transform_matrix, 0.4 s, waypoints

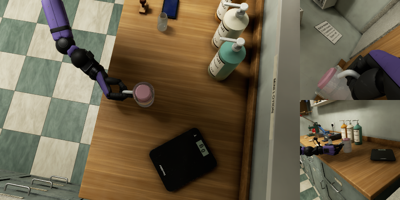R 371 -317 107, 99 10 -3, 10 -100 0, 0, tips 20 62 110, 22 72 124, 4 55 122, -8 26 79, -21 41 99. Base. Camera 490 -549 969, -4 23 -97, 98 18 0
matrix: 0.029 0.096 0.995 0.371 0.007 -0.995 0.096 -0.317 1.000 0.004 -0.029 0.107; gripper: 0.000; thumb: 0.020 0.062 0.110; index: 0.022 0.072 0.124; middle: 0.004 0.055 0.122; ring: -0.008 0.026 0.079; little: -0.021 0.041 0.099
base: 0.000 0.000 0.000

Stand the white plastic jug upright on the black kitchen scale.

matrix: 0.020 0.052 0.998 0.380 0.004 -0.999 0.052 -0.335 1.000 0.003 -0.020 0.119; thumb: 0.026 0.081 0.091; index: 0.021 0.060 0.123; middle: 0.005 0.051 0.122; ring: -0.009 0.026 0.081; little: -0.021 0.042 0.099
